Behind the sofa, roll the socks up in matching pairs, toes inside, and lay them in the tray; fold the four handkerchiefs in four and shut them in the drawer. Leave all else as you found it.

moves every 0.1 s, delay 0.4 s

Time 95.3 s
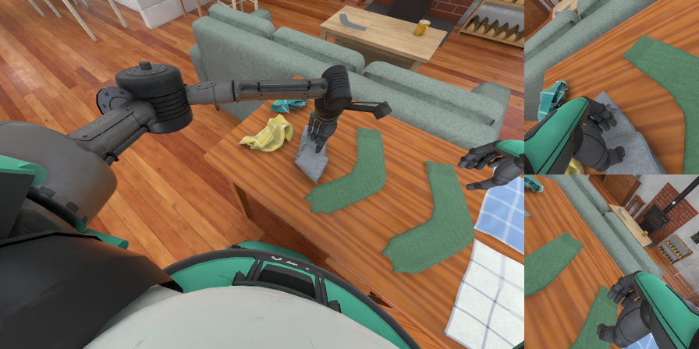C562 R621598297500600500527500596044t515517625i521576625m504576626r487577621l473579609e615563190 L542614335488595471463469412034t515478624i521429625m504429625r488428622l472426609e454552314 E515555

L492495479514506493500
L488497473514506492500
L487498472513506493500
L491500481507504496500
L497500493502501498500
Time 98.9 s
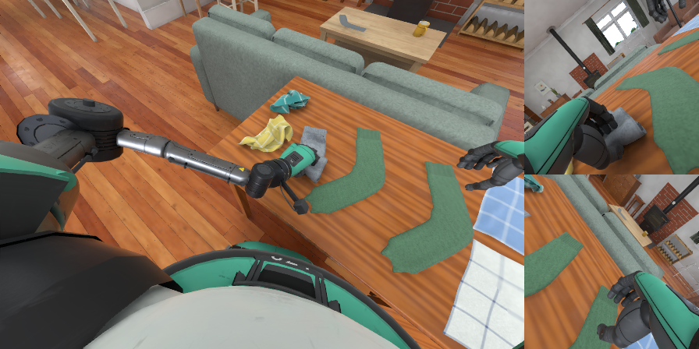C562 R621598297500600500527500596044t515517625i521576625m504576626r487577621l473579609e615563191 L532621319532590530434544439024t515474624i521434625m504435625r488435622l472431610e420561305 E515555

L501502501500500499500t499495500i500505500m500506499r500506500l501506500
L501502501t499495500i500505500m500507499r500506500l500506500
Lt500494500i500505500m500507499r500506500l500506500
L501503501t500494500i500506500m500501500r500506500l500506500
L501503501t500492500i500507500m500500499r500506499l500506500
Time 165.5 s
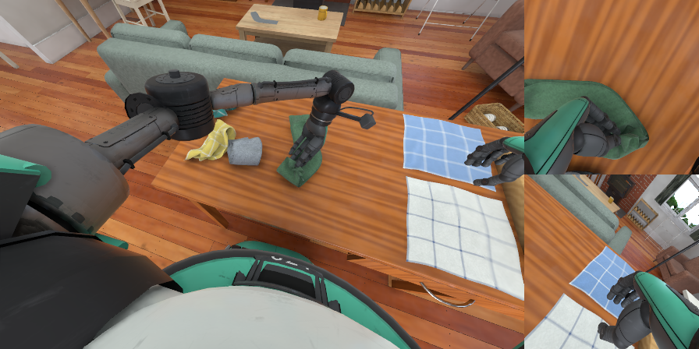C562 R627598299500600500527500596040t515519624i521574625m504574625r488575621l472577609e618557192 L525617320442557442460418460000t516460625i521447626m504452625r487453621l472451609e465554311 E515555

L500500501506500495500i498522490
L501499501511500489500t502476489i499514494m500501498r500495501l499496501
L501498501513500486500t500496496i500499498m500490500r500491500l499490501
L502498501513500486500t499511499i500488499m500483501r499483500l500483501
L502498502513499487500t499515500i499490499m500485501r500487500l500487500e472496504
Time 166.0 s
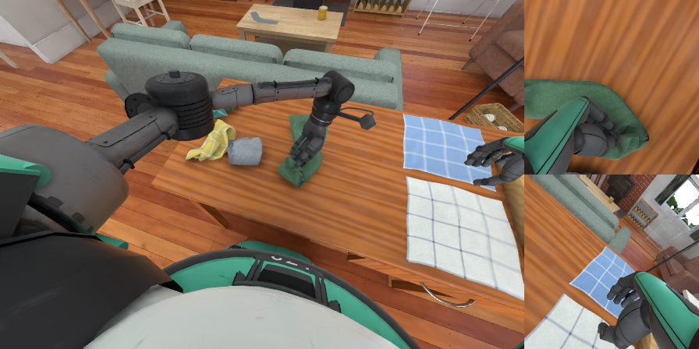C562 R627598299500600500527500596040t515519624i521574625m504574625r488575621l472577609e618557192 L526617320442557442459418460000t516460625i521447626m504452625r487453621l472451609e465554311 E515555

L502498502513499487500t499516501i500487499m500489501r501492500l501494499
L502498502513500487500t500507500i500494500r501495500l501495499
L502497501511500488500t500501500i500498500m500498500
L502498501507500492500r500497500
L502499502503500496500
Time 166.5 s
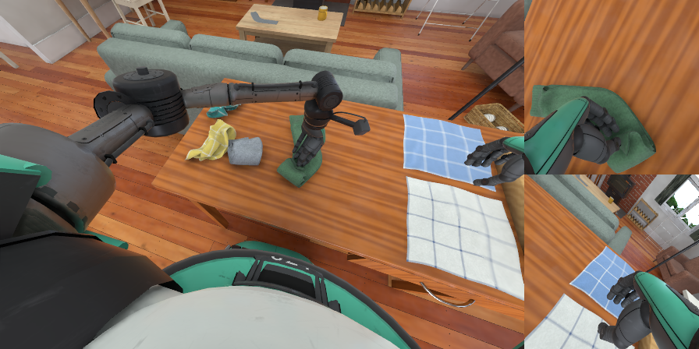C562 R627598299500600500527500596040t515519624i521574625m504574625r488575621l472577609e618557192 L527618321455578456445437445007t515463623i521441625m504440625r487441621l471438610e451554313 E515555

hold
L501500501
hold
hold
L500500500
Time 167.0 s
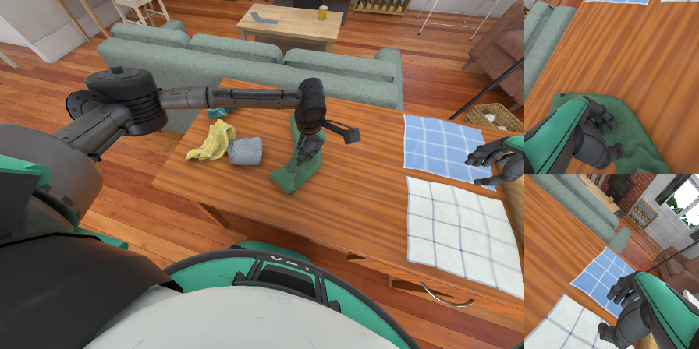C562 R627598299500600500527500596040t515519624i521574625m504574625r488575621l472577609e618557192 L529617323472592472435461435025t515473624i521434625m504433625r488433622l472431609e442553313 E515555

hold
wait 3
L499486500503500497500t500503500i500497500m500497500r500497500l500497500
L499474499506500494500
L497476498509500491500m500498500
L495486496511500490500
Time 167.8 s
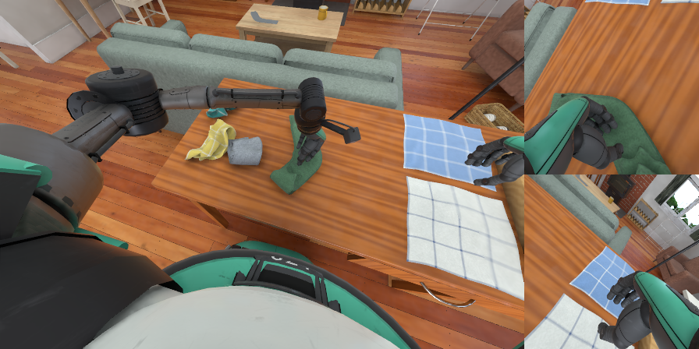C562 R627598299500600500527500596040t515519624i521574625m504574625r488575621l472577609e618557192 L529617324472592472435461435025t515473624i521434625m504433625r488433622l472431609e442554313 E515555

L492493494511500489500
L490495491511500488500
L487496487512500487500
L485497484512500487500e467504486
L482498482512500488500e466504484
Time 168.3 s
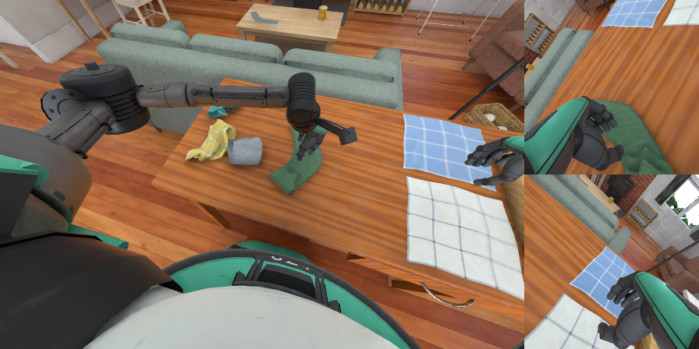C562 R627598299500600500527500596040t515519624i521574625m504574625r488575621l472577609e618557192 L528608323485598486431480431030t515476624i521431625m504431625r488430622l472428609e434551313 E515555

L482499482511500489500
L488500487506500493500
L496500495502500497500
hold
hold
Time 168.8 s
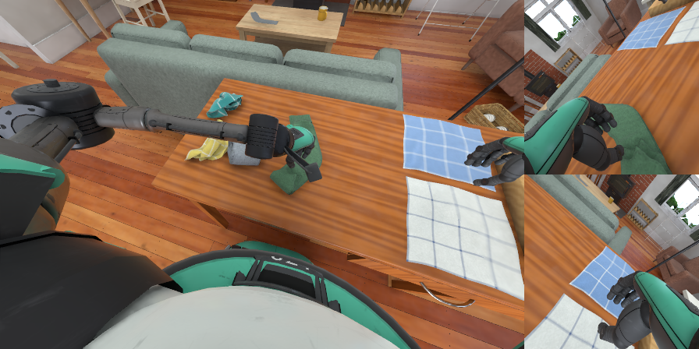C562 R627598299500600500527500596040t515519624i521574625m504574625r488575621l472577609e618557192 L522607316508599509430512430030t515476624i521431625m504431625r488430622l472428609e417554307 E515555

hold
hold
L491501490503501497500t500501500i500499500m500499500r500499500l500499500
L483503481506501494500
L480506478507501493500
L483508482507501493500
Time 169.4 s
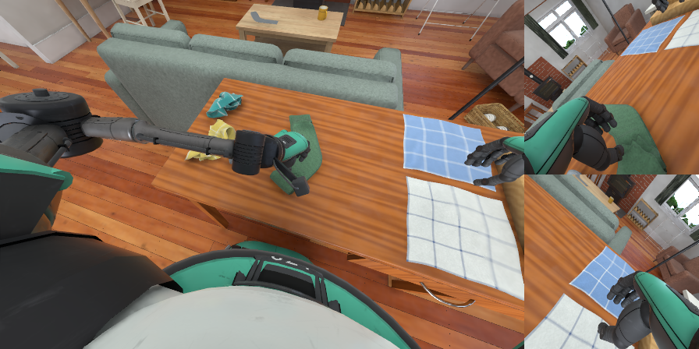C562 R627598299500600500527500596040t515519624i521574625m504574625r488575621l472577609e618557192 L520607314512598512430517430030t515476624i521431625m504431625r488430622l472428609e412555303 E515555

L488510486506501493500
L492512490506500493500
L495513494506500493500
L498516498505500494500
L501519501504500495500e501508495
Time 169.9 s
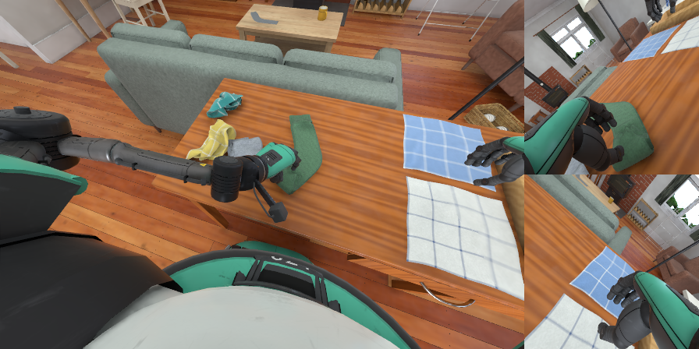C562 R627598299500600500527500596040t515519624i521574625m504574625r488575621l472577609e619557192 L513609307521595521431530434032t515477624i521430625m504430625r488429622l472427609e402558295 E515555

L502520502504500496500
L502514501
hold
hold
hold
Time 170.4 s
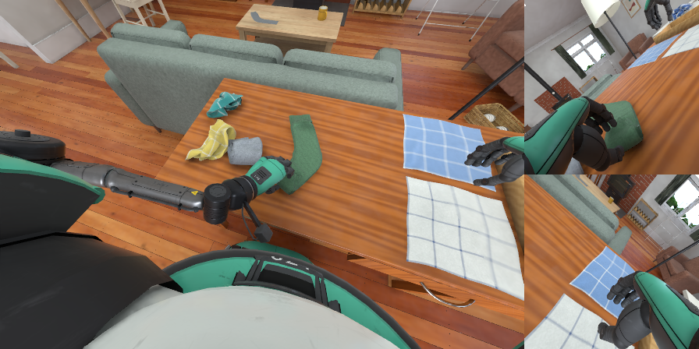C562 R627598299500600500527500596040t515519624i521574625m504574625r488575621l472577609e618557192 L511617305532590531435544438032t515477624i521430625m504430625r488429622l472427609e398562288 E515555

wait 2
L500500501t500495500i500504500m500505500r500505500l500505500
L501500502
L501501502t500495500i500504500m500505500r500505500l500505500
L501501501t500496500i500505500m500505500r500505500l500505500
L501501501t500496500m500505500r500505500l500505500
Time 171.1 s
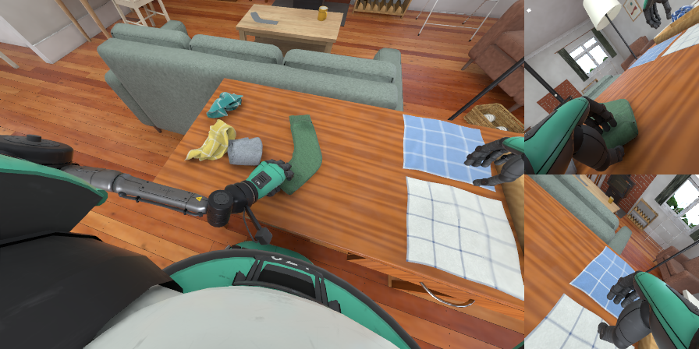C562 R627598299500600500527500596040t515519624i521574625m504574625r488575621l472577609e618557192 L512620305533589532436546439032t515477624i521430625m504430625r488429622l472427609e399564287 E515555

L502501501t500496500i500505500m500505500r500505500l500505500
Lt500496500i500505500m500505500r500505500l500506500
L501501501t500496500i500505500m500505500r500505500l500505500
L501501502t500496500i500505500m500505500r500505500l501506500
L501501502500500499500t500496500i500505500m500505500r500505500l501506500
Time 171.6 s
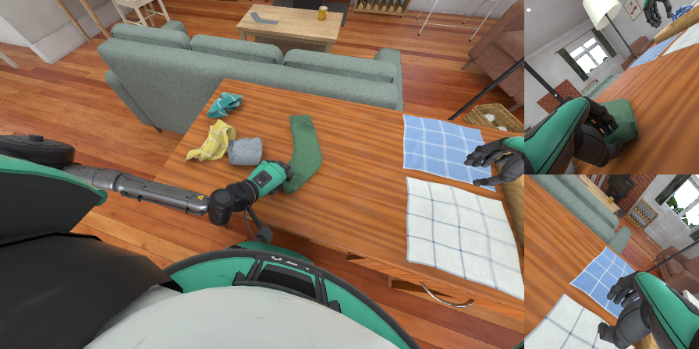C562 R627598299500600500527500596040t515519624i521574625m504574625r488575621l472577609e618557192 L512621306533589532436546439018t515470624i521436625m504437625r488437622l472435609e399565288 E515555

L501501501t500495500i500505500m500506500r500505500l500506500
L501501501t500495500i500506500m500506500r500506500l500505500
Lt500494499i500507499m500507499r500506500l500505500
Lt500494499i500508498m500507498r500505500l500504500
Lt500493498i500505498m501504498
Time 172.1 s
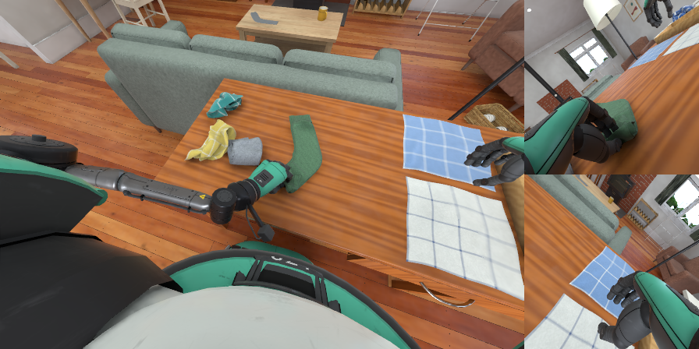C562 R627598299500600500527500596040t515519624i521574625m504574625r488575621l472577609e618557192 L513621307534588532436547439006t515465625i521443626m504444626r488444622l473444609e400565288 E515555

Lt501486496i499508497m501505497
Lt502479493i499511496m501507496
Lt502477492i499512496m501508496
hold
Li498512495
hold
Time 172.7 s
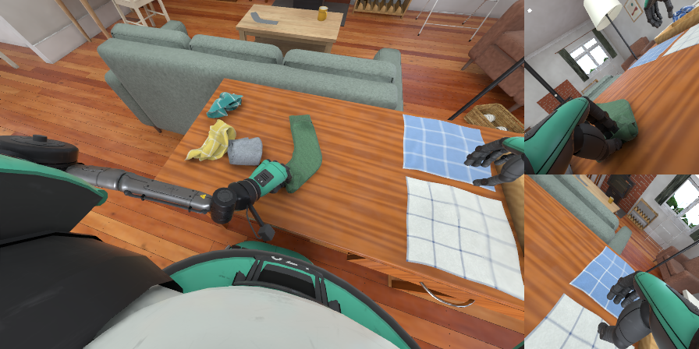C562 R627598299500600500527500596040t515519624i521574625m504574625r488575621l472577609e618557192 L514621307534588532436547439002t515465625i521447626m504447627r487452622l472451609e400565288 E515555

hold
hold
hold
hold
hold
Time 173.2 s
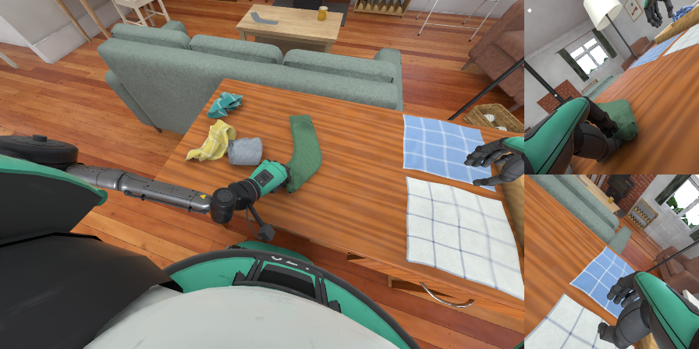C562 R627598299500600500527500596040t515519624i521574625m504574625r488575621l472577609e618557192 L513621307534588532436547439001t515463625i521447626m505447627r487452622l472451609e400565288 E515555

hold
L501497501496500505500
L502493502492500510500
L503491502490500512500
L503490502489500512500
L503490503489500511500e514486520
L503491502489501511500
L503493503489501512500
L503494503489500512500
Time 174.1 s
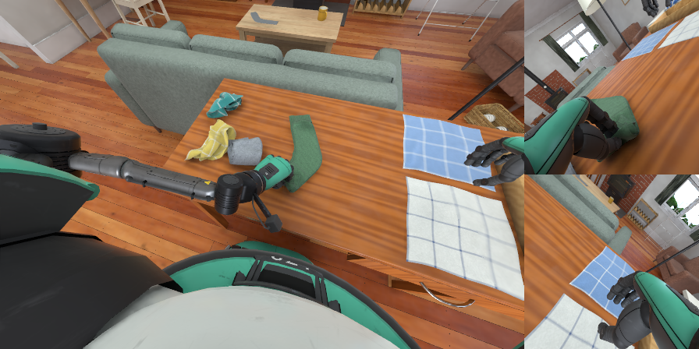C562 R627598299500600500527500596040t515519624i521574625m504574625r488575621l472577609e618557192 L514619307522595522431531434001t515463625i521447626m505447627r487452622l472451609e403563292 E515555

L504494504489500512500
L504494504489500512500
L505494505489500512500
L505495505489500512500
L506495506489500512500
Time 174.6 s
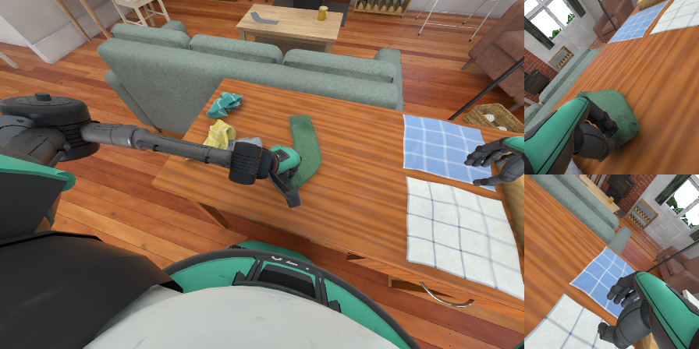C562 R627598299500600500527500596040t515519624i521574625m504574625r488575621l472577609e618557192 L515615308502600502428503431001t515464625i521447626m505447627r487452622l472451609e411556302 E515555

L506495506489500512500
L507496506490500511500
L507497506491500510500
L505498504494500507500
hold
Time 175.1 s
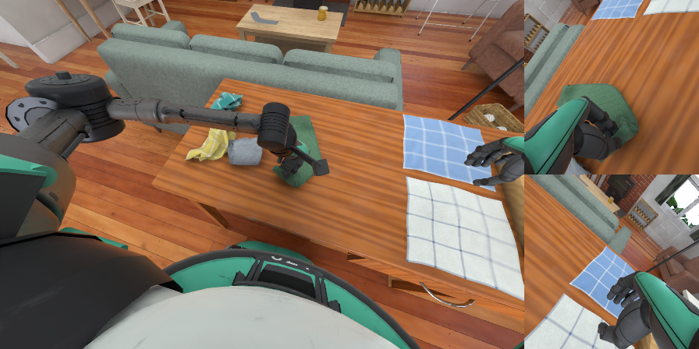C562 R627598299500600500527500596040t515519624i521574625m504574625r488575621l472577609e618557192 L516613310482597484430476433001t515464625i521447626m505448627r487452622l472451609e422552309 E515555

hold
hold
hold
hold
L501498501495499504500e508495503
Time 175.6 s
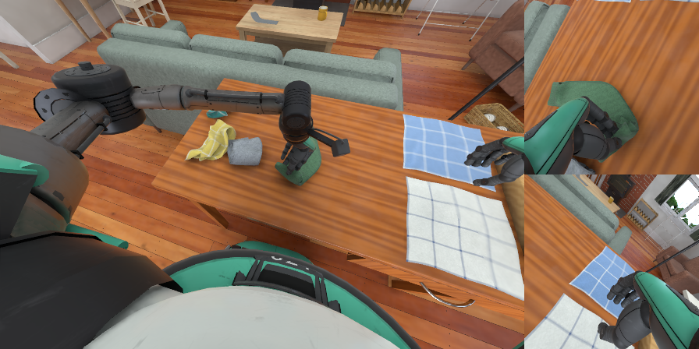C562 R627598299500600500527500596040t515519624i521574625m504574625r488575621l472577609e618557192 L519611312469591471435458437001t515464625i521447626m505448627r487452622l472451609e432551313 E515555

L501497502490499509500
L503497503489499511500
L504498503489500511500
L504499504489500511500
L504500504489499511500
L505501505489499511500
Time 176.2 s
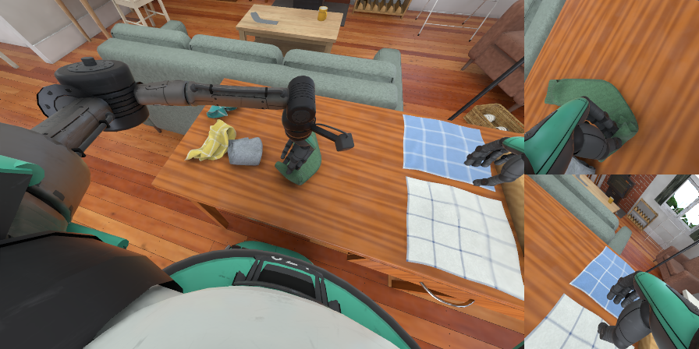C562 R627598299500600500527500596040t515519624i521574625m504574625r488575621l472577609e619557192 L519611312466588467437452439001t515464625i521447626m505448626r487452622l472451609e435550314 E515555

L506502506490499511500
L510505509491499510500
L513507512492499508500
L513509513495499505500
L512509512498499502500
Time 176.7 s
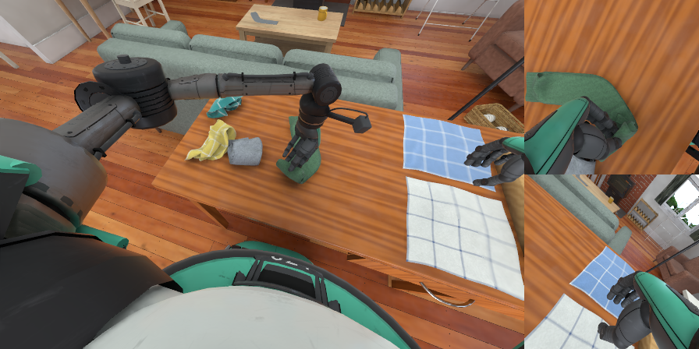C562 R627598299500600500527500596040t515519624i521574625m504574625r488575621l472577609e618557192 L520610313449568448451427452001t515464625i521448626m505448626r487452622l472451609e449550315 E515555

L511510511500499500500
L510510510502499499500
L506507506502499499500
hold
L500500500
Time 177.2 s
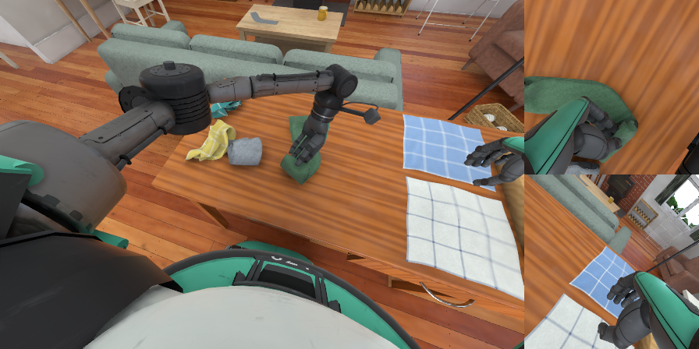C562 R627598299500600500527500596040t515519624i521574625m504574625r488575621l472577609e618557192 L526613319442554439462416461001t515464625i521448626m505448626r487452622l472451609e465552312 E515555

hold
L500499500501500499500
L500499500503500497500t501486495i499505498m499502498r499495500l499495500
L500498500506500495500t500500498i500493499m499491499r500490500l498486501
L500499501507500493500t500510499i500486500m500487500r499481500l500479501
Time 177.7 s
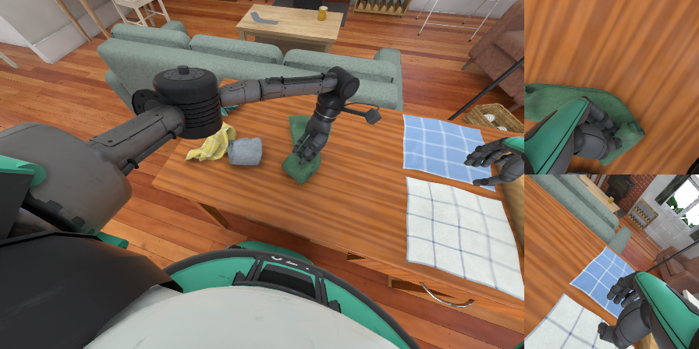C562 R627598299500600500527500596040t515519624i521574625m504574625r488575621l472577609e618557192 L529616322443556439462417460001t515464625i521448626m505448626r487452622l472451609e469552310 E515555

L501500502508500492500t500512499i500485500m500488499r500486500l501484500
L502500502509500492500t500512500i500488499m500490499r501492499l502492499e481496505
L502499502510500490500t500505500i500496499m500495499r501495500l501497499
L502498503511500489500
L502498502512499489500
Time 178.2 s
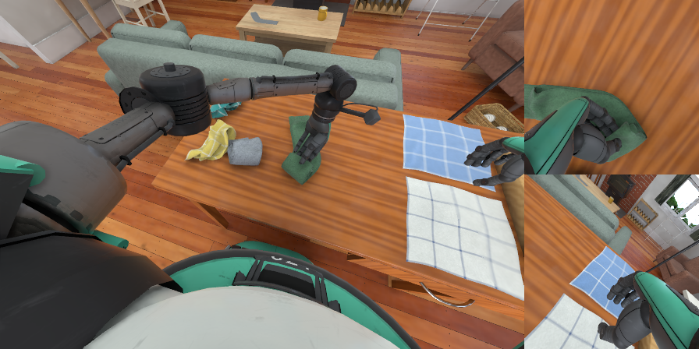C562 R627598299500600500527500596040t515519624i521574625m504574625r488575621l472577609e618557192 L529616322448565445455424453014t515467624i521438626m504438626r487439622l471435611e464552312 E515555

L502498501510499490500
L502499501507500492500
L502500502504500496500
L501500502502500498500
L501499501503500497500
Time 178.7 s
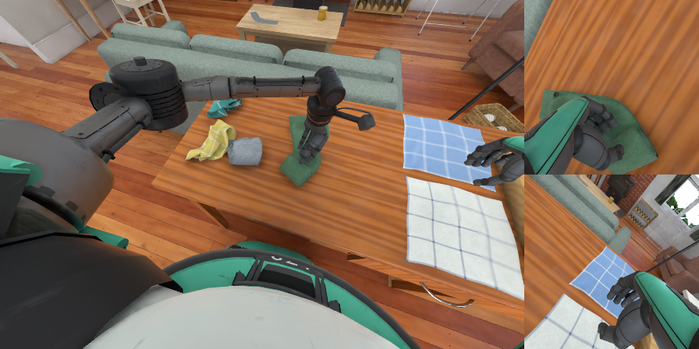C562 R627598299500600500527500596040t515519624i521574625m504574625r488575621l472577609e618557192 L531616324462583460443445439029t515475624i521431625m504432625r488432622l472429609e453551314 E515555

L500498500504500496500
L500498500503500497500
hold
L500500500
hold
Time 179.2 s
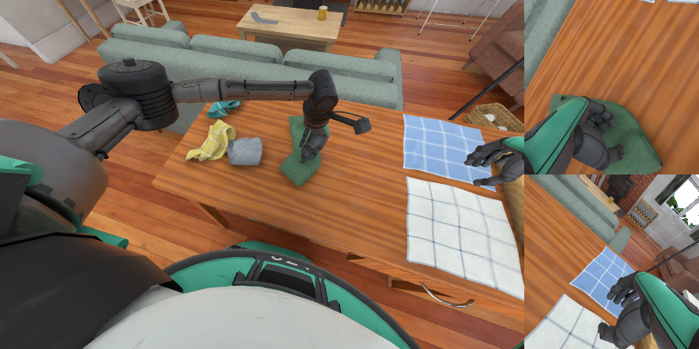C562 R627598299500600500527500596040t515519624i521574625m504574625r488575621l472577609e618557192 L532616325469589466439454435029t515475624i521432625m504432625r488432622l472429609e448551314 E515555

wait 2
L499488499505500496500t500503500i500496500m500496500r500495500l500496500
L499478499510500491500
L498478498513500488500e476490501
L497485496513500488500
L494490494512500489500t500501500
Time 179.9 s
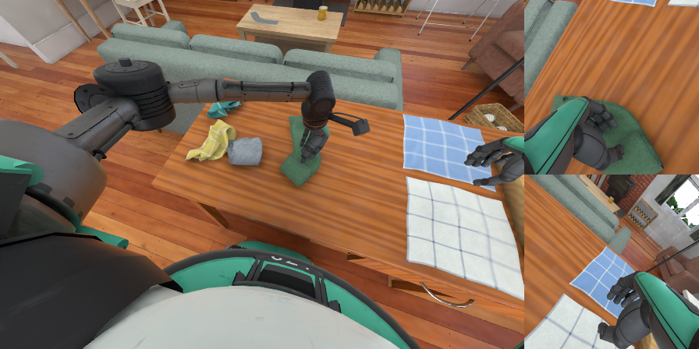C562 R627598299500600500527500596040t515519624i521574625m504574625r488575621l472577609e618557192 L532616325471590468438457434029t515475624i521432625m504432625r488432622l472429609e447551314 E515555

L492493491511499489500
L488495487512499489500
L484497484512499488500
L481499480512500488500
L481499479511500489500
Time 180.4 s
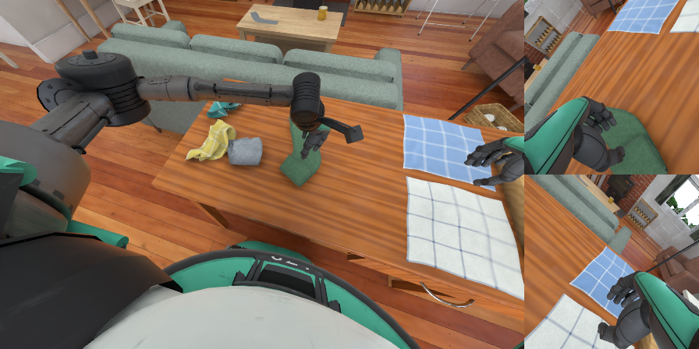C562 R627598299500600500527500596040t515519624i521574625m504574625r488575621l472577609e618557192 L531607325489599489433484428035t515478624i521428625m504428625r488427622l472426609e435548314 E515555

L488499486507499494500
hold
L500501500500500500500
L500501501
hold
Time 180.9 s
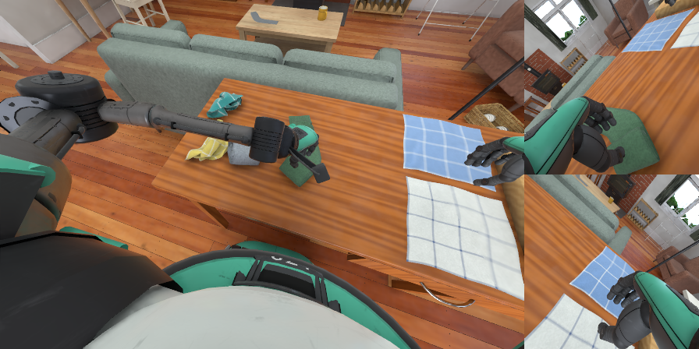C562 R627598299500600500527500596040t515519624i521574625m504574625r488575621l472577609e618557192 L524605317510599511433515427036t515479624i521428625m504428625r488427622l472426609e418552308 E515555

hold
hold
L495504494504501496500
L490509487508502492500e481508487
L488513485510503490500
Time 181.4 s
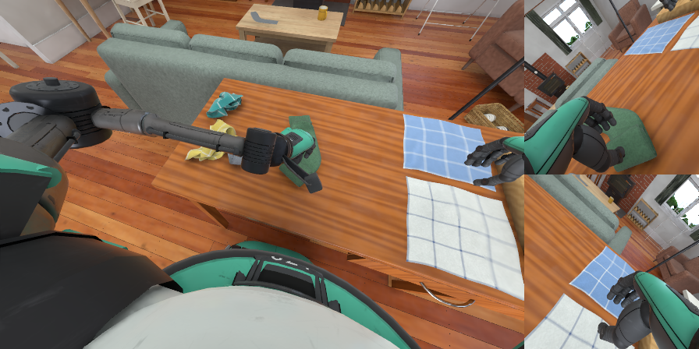C562 R627598299500600500527500596040t515519624i521574625m504574625r488575621l472577609e618557192 L523606315512598513434517427036t515479624i521428625m504428625r488427622l472426609e417553306 E515555

L490514489510503490500
L494517493508502492500
L498519497507501493500
L501521501506501494500
L502521502504501495500
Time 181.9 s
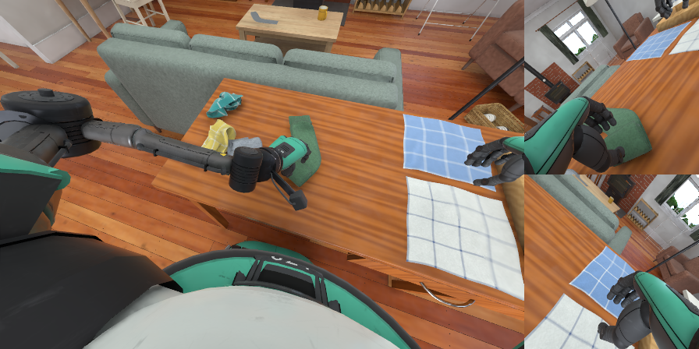C562 R627598299500600500527500596040t515519624i521574625m504574625r488575621l472577609e618557192 L520609312521595522434530431036t515479624i521428625m504428625r488427622l472426609e411556302 E515555

L502514501
hold
hold
hold
L500500501t500495500i500503500m500504500r500506500l500504500
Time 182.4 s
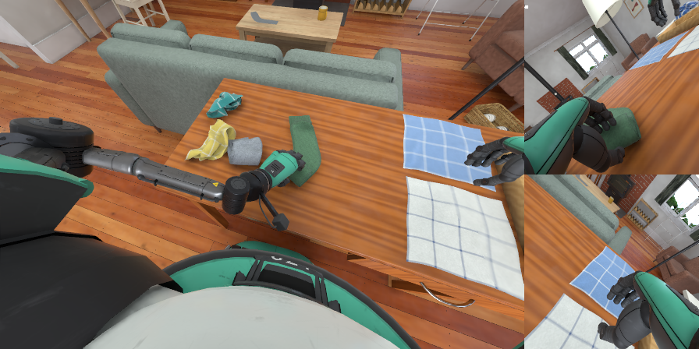C562 R627598299500600500527500596040t515519624i521574625m504574625r488575621l472577609e618557192 L520618311533589532437546438036t515479624i521428625m504428625r488427622l472426609e407564295 E515555

L501501501
L502501502m500504500r500506500l500505500
L502501501t500496500i500503500m500504500r500506500l500505500
L501501501501500500500m500504500r500506500l500505500
L501501501t500497500i500503500m500504500r500506500l500506500
L501501502t500496500i500503500m500504500r500506500l500506500
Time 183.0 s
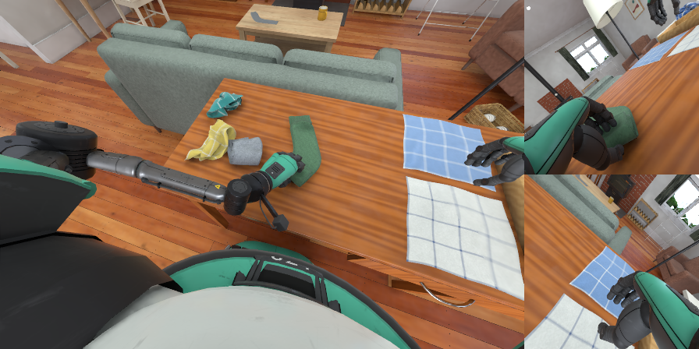C562 R627598299500600500527500596040t515519624i521574625m504574625r488575621l472577609e618557192 L520620312533589533437547438029t515475624i521430625m504431625r488432622l472429609e407565295 E515555

L502501502m500504500r500506500l500506500
Lt500496500i500503500m500504500r500506500l500506500
L501501501500499500500t500496500i500503500m500504500r500506499l501506500
L501501502t500496500m500504500r500506499l501506500e503499503
L502502502t500496500i500503500m500504500r500506499l500506500
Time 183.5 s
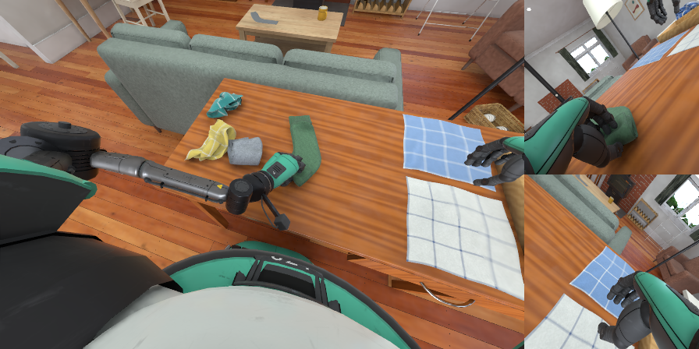C562 R627598299500600500527500596040t515519624i521574625m504574625r488575621l472577609e618557192 L521621312533588533437547438020t515470624i521434625m504437625r488440622l472437609e408565295 E515555

Lt500495500i500503500m500505500r500505500l500506500
L502501501t499495500i500503501m500505500r500505500l500506500
L501501501t499494500i500504501m500505500
Lt500493499i500505500m500506499
Lt500492499i500507499m500506499
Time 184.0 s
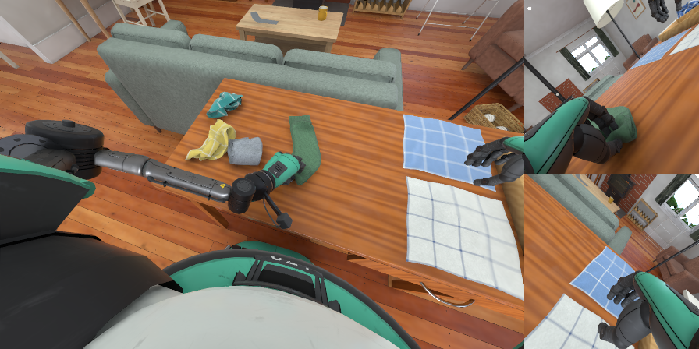C562 R627598299500600500527500596040t515519624i521574625m504574625r488575621l472577609e618557192 L522621313533588534438547438011t516465625i521438625m504442625r487448622l472447610e409565296 E515555

Lt500496499i500508499m500507499
Lm500502499
Li500508499
Li500508498
Lt500492498i500504499m501504499
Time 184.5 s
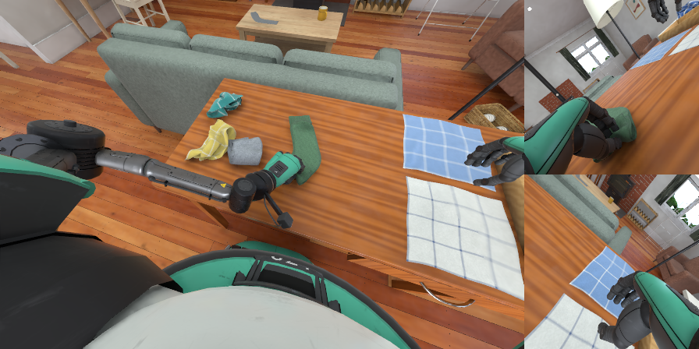C562 R627598299500600500527500596040t515519624i521574625m504574625r488575621l472577609e618557192 L522621314533588534438547438005t515464626i521442626m504445627r487451622l472452610e410565297 E515555

Lt500485496i499507497m501506498
Lt501479493i498510496m501507497
Lt502476491i498512495m500508496
hold
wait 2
L500497501495498505500i500513495
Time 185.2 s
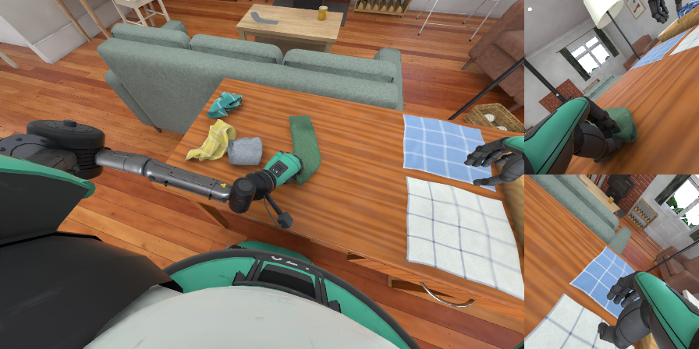C562 R627598299500600500527500596040t515519624i521574625m504574625r488575621l472577609e618557192 L522621314533588534438547438003t515464626i522445626m504446627r487451622l472452610e410565297 E515555

L501493502490497509500
L502490502487497511500
L503489502487497512500
L503490501488497512500
L503490501488496512500e519485517
L503491502487495511500
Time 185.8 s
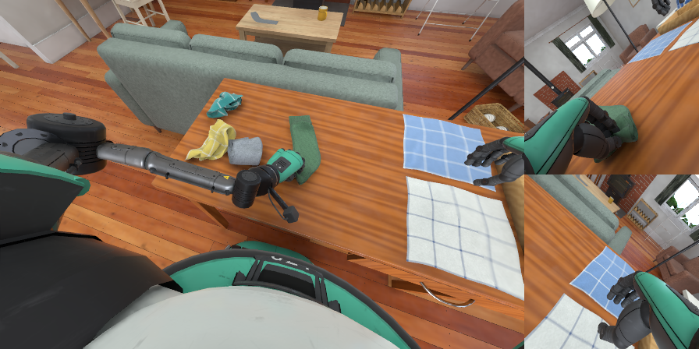C562 R627598299500600500527500596040t515519624i521574625m504574625r488575621l472577609e618557192 L522620314527592528436539433002t516462625i521445626m503446626r487451622l472452610e412564299 E515555

L504491504487494510500
L506492505487493509500
L507491507487493509500
L508492508487493509500
L509492509488493508500r500501500
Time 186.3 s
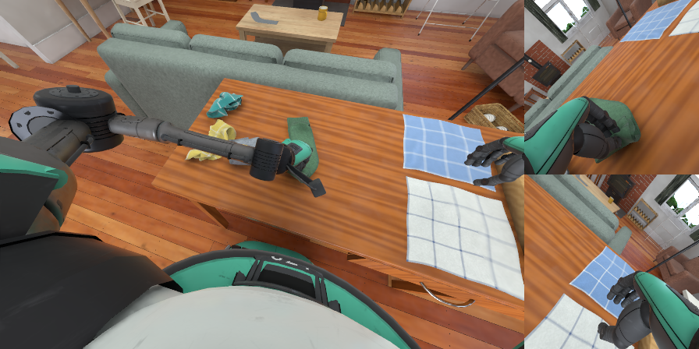C562 R627598299500600500527500596040t515519624i521574625m504574625r488575621l472577609e618557192 L523615314504600505437506422001t516462625i522445626m503447626r487452622l472452610e420557307 E515555

L509494510488493508500
L508495511487492509500
L507497512487492508500e523494505
L506499512488491507500
L505500513488490505500
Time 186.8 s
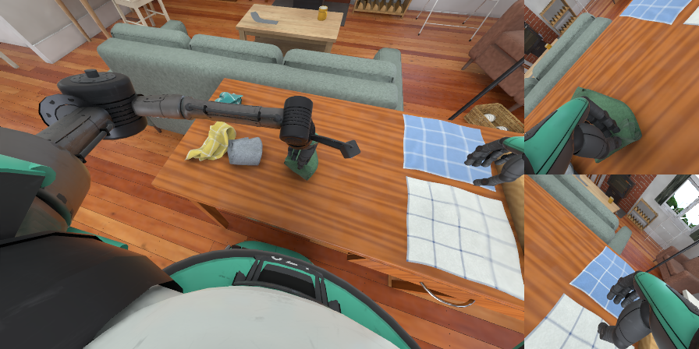C562 R627598299500600500527500596040t515519624i521574625m504574625r488575621l472577609e618557192 L527611317490598481449478417001t515462625i522445626m503447626r487452622l472452610e432554312 E515555

L505501514488490504500
L505501516488490504500
L505502516488490504500
L505502517488489504500
L505503517488490504500t502479492
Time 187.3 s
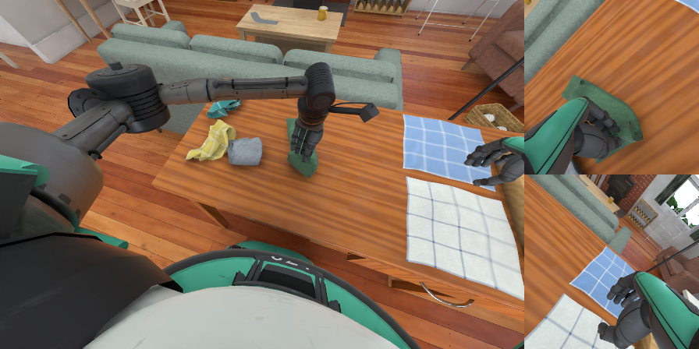C562 R627598299500600500527500596040t515519624i521574625m504574625r488575621l472577609e618557192 L530610323484588456467453418001t515462625i522445626m503447626r487453622l472452610e443552314 E515555

L504504517491490503500
L502508517494490502500
L500512519495490501500
L500514519496491500500
L500509512498494500500
